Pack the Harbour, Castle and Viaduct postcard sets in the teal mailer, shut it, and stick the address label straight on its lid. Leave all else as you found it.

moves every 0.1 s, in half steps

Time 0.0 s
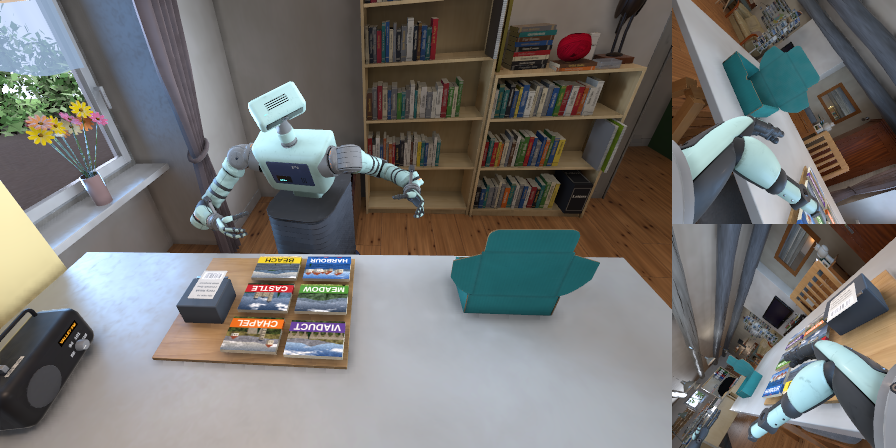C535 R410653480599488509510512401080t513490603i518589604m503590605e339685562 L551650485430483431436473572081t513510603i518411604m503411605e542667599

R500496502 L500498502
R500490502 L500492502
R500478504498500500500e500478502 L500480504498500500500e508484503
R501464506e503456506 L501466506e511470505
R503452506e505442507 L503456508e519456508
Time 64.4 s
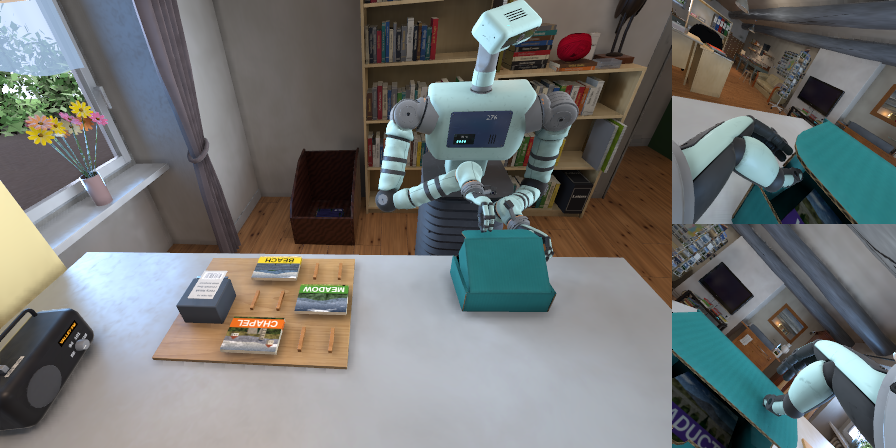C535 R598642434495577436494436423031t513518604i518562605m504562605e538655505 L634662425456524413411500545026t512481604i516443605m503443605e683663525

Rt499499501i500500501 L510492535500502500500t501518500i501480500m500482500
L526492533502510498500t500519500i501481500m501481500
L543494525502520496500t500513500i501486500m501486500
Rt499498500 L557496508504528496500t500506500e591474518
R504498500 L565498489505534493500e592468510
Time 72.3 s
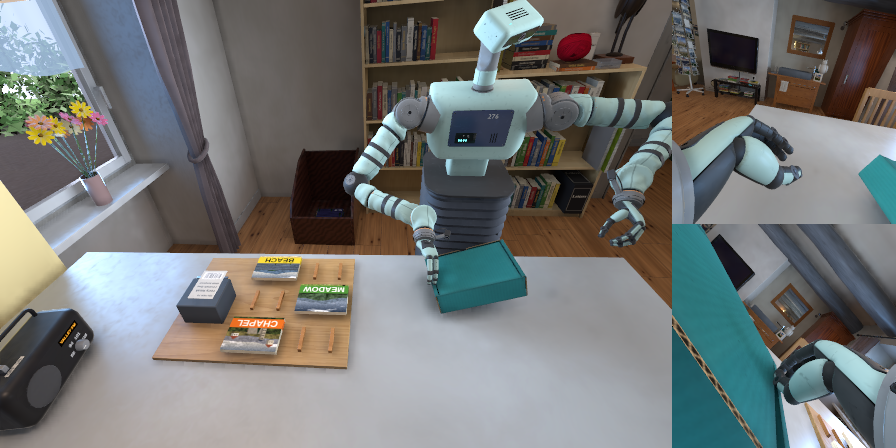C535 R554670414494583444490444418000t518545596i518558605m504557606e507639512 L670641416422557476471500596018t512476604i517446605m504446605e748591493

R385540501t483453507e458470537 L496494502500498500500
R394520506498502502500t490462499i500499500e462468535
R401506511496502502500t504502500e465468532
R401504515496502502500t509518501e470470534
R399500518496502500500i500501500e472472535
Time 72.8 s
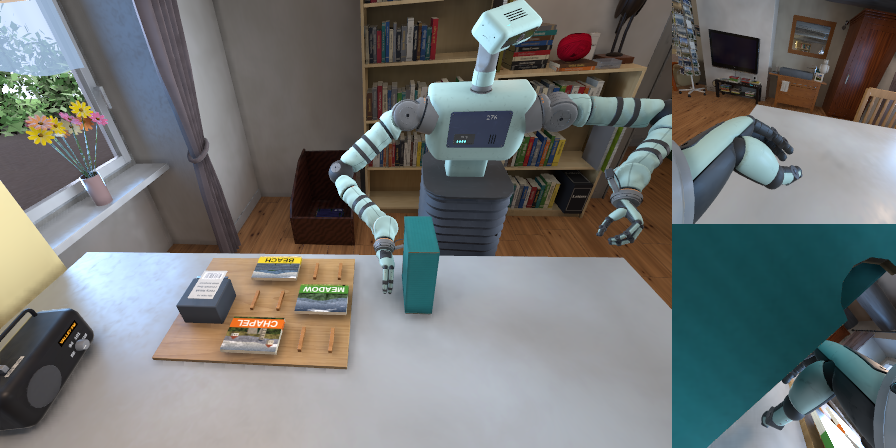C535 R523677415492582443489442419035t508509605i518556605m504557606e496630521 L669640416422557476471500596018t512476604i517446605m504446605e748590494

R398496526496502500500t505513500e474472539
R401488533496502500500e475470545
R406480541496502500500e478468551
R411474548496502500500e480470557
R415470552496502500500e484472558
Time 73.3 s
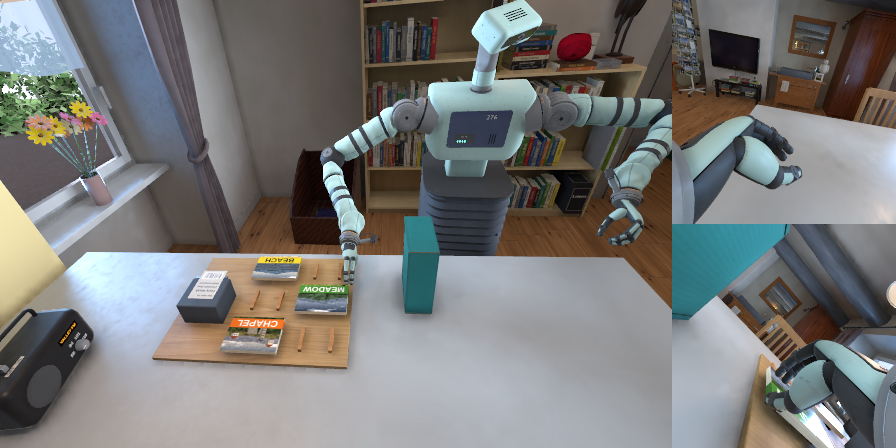C535 R497673425491580440488440421023t512521605i518557605m504557606e489621535 L669640416422557476471500596018t512476604i517446605m504446605e748590494

R415470552496502502500e490478557
R415470552496502502500e501492558
R415470550496502500500e513512561
R417468550494502501500e533548563
R416468554e557582556
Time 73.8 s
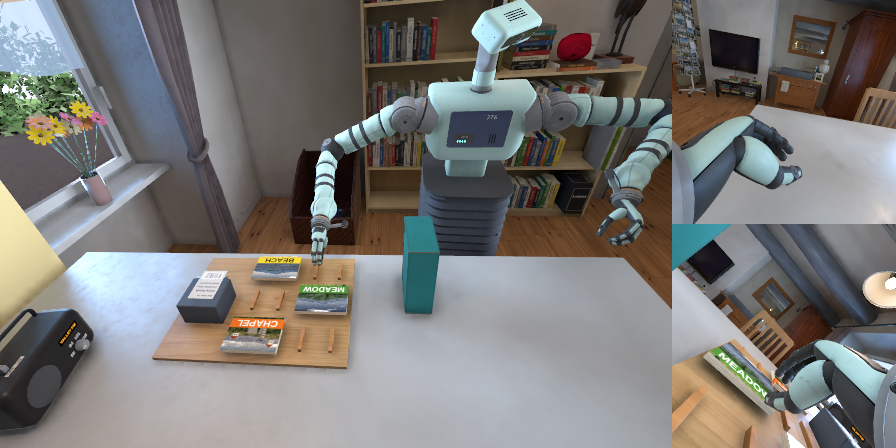C535 R476665437490578438488437423023t512522605i518557605m504557606e491622552 L669640416422557476471500596018t512476604i517446605m504446605e748591494

R416466562496504500500e557576542
R423460565494504501500e538542532
R431452564492504503500e519514526
R435448566492504503500e509500527
R441450565494504501500e505492526
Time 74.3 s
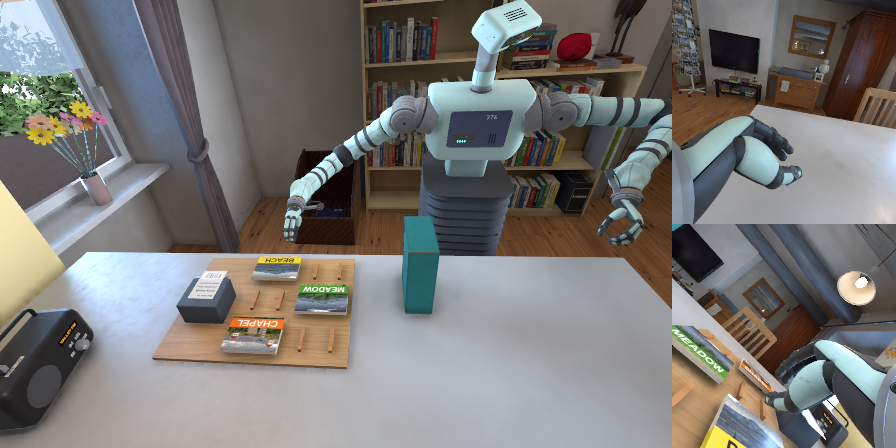C535 R453653456487574434486433427023t512522605i518557605m504557606e500632562 L669640416422557476471500596018t512476604i517446605m504446605e748591494

R447452560494504501500
R457458547494502501500
R471474531
R486484516
R495492507
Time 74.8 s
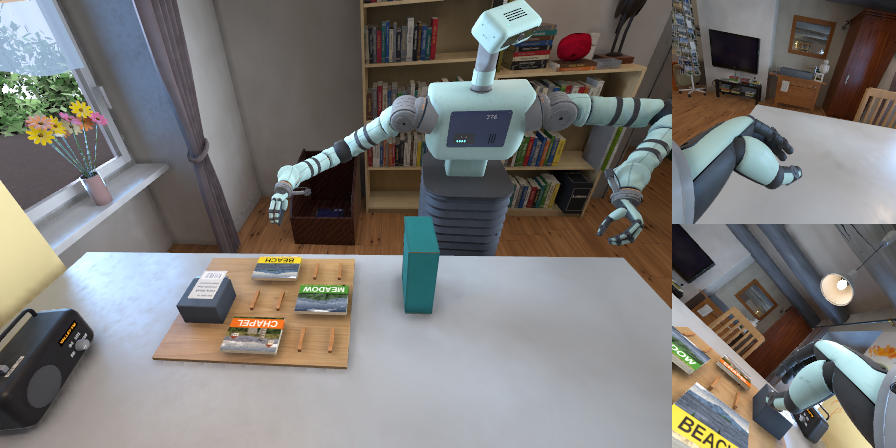C535 R442645467486572432485431429023t512522605i518557605m504557606e500629566 L669640416422557476471500596018t512476604i517446605m504446605e748591494

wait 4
L502498502
hold
R502496502 L502498502
hold
hold
hold
R509498495 L497498490502496500500t500506500i500495500m500494500
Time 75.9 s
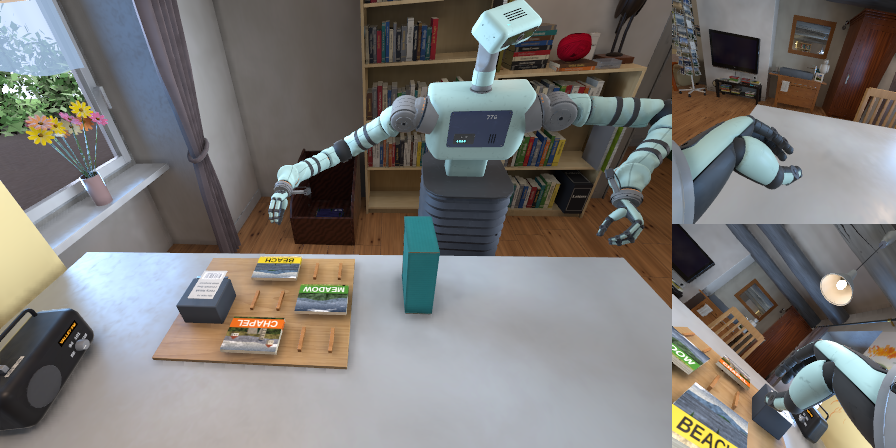C535 R442645467486572432485431429023t512522605i518557605m504557606e500629566 L669641416422557476471500596018t512476604i517446605m504446605e748591494

R520498484 L493496473502490498500t500511500i500489500m500489500
R535498468 L488496449502482498500t500516500i500485500m500485500
R551496454498498502500 L480494428504474498500t500517500i500483500m500483500
R564494444 L471492419506468495500t500518500i500482500m500482500
R569494438500496500500 L464488418507466493500t500518499i500485500m500482500
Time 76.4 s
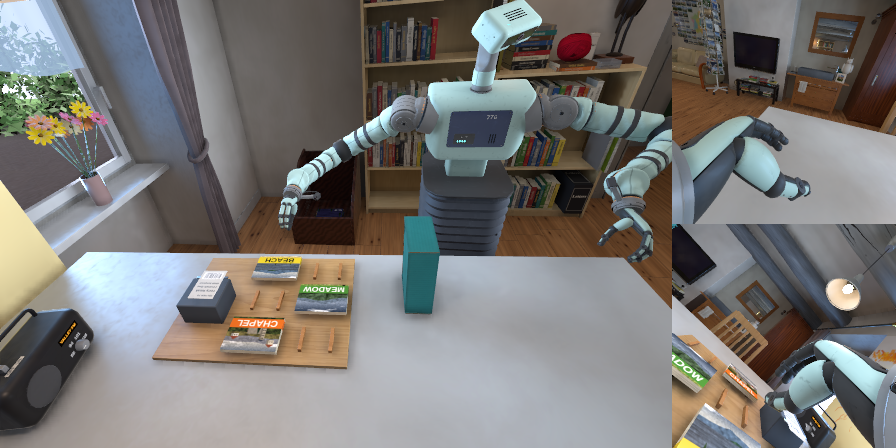C535 R453645457486572432486430430023t512522605i518557605m504557606e499628565 L664640400429560463453498588060t512496605i518424606m504424605e742602481

R573496435 L460480428507464493500t500518496i500483496m500482498
R575494433500496500500 L455474443507464493500t501516494i500485494m500484495
R577494433498494500500 L453470457505464493500i500490495e413558425
R575496435 L452468471505462493500t500506497i500493496e400570437
R571496438 L456464487506462495500i500495497e390576450
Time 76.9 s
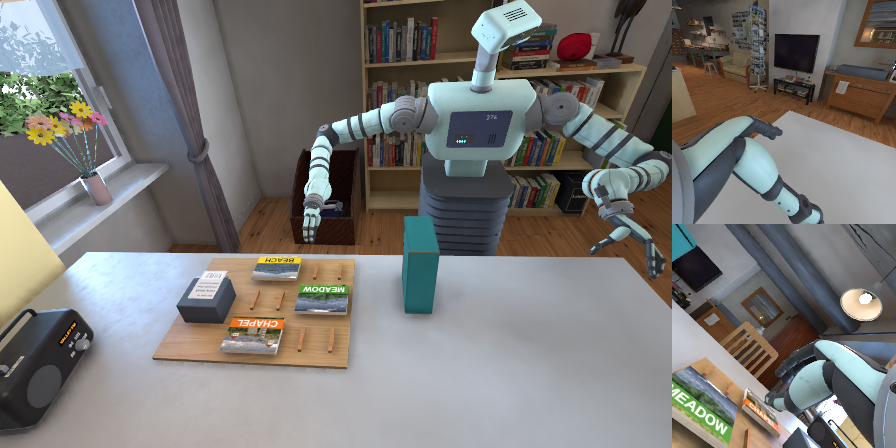C535 R474645438488571431488430430023t512522605i518557605m504557606e486606554 L652634384448567447426496567081t513518599i517407602m504403601e720619461

R570494440502498500500 L460462503506464495500i500496497e377576464
R566494444502496500500 L464460518505464493500e363578479
R559494451500496500500 L469460532505462493500e347576497
R543494467 L477460543505462493500e331572517
R526496481500498500500 L484464550506462495500e329556536
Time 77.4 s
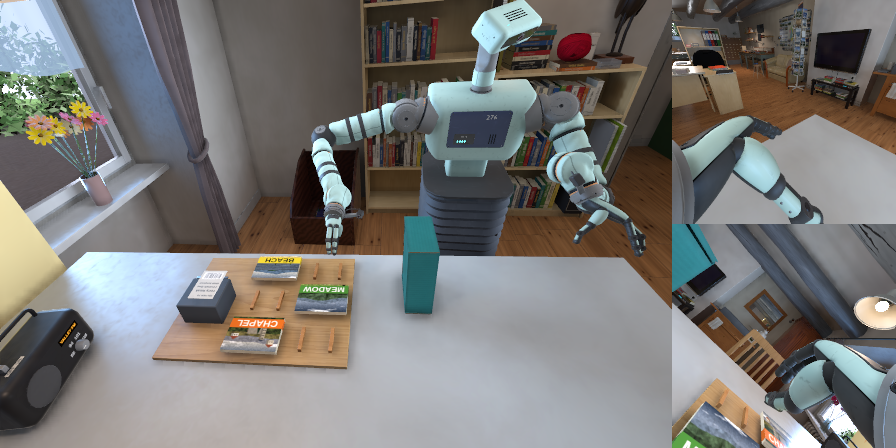C535 R489645423489572431489430429023t512522605i518557605m504557606e483604538 L643624389471573438408497539081t513518599i517406602m504402600e681639457

R513496492 L490468553506464495500e342534544
R506494499 L494472553503468494500e368514545
L499482542504474496500e409504535
L503490528504482498500e448498522
L506496513e477498511
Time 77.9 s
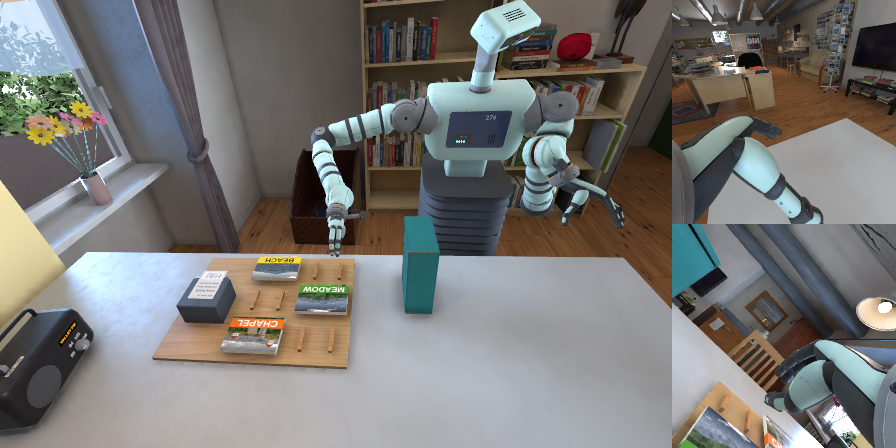C535 R491645422490572431490430429023t512522605i518557605m504557606e483604537 L641618400489576436401499517081t513518599i517406602m504402600e650644467

hold
hold
hold
hold
B500495500
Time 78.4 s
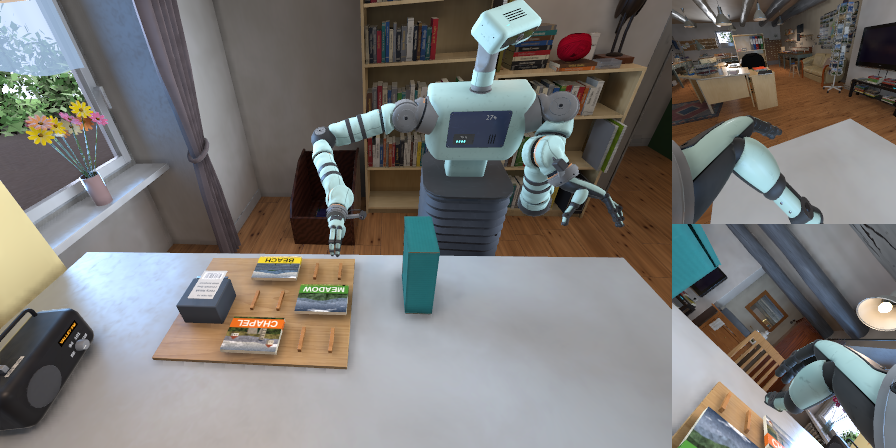C535 R491644422490572431490430429023t512522605i518557605m504557606e483604537 L641618401491577437401500515081t513518599i517406602m504402600e650644468

B499486500
B498476501
B497467501
B496459501
B496452502
